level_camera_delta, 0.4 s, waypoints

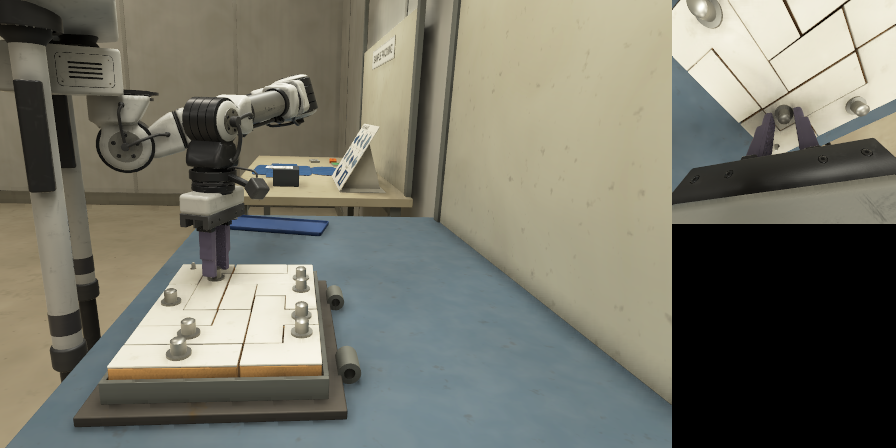R -182 241 653, 0 100 -1, -27 -1 -96, 28. Base. Camera 316, 1 25 97, 100 -3 0

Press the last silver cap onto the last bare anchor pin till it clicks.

R521474549500500500500 B500500500
